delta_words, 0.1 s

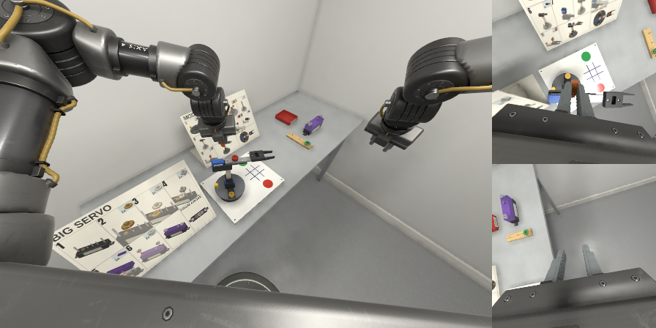R 439 371 395, 38 87 32, 64 0 -77, 32. L -86 408 456, 3 93 37, 100 -5 6, 11. Base. Head 5 50. Camera 726, 0 77 64, 100 0 0

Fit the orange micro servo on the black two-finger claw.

R right 0 L right 56 up 5 near 5 tipnear 3 ccw 4 tipleft 1 close 10
